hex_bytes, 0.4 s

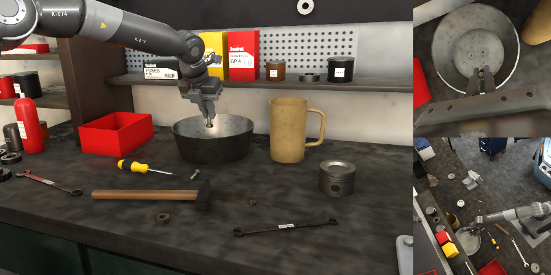R -7 264 966, 21 89 41, 89 0 -45, 11. Camera 1279, -2 33 94, 100 5 0

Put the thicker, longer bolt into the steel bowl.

7BC72CB8E82D81379DFF3
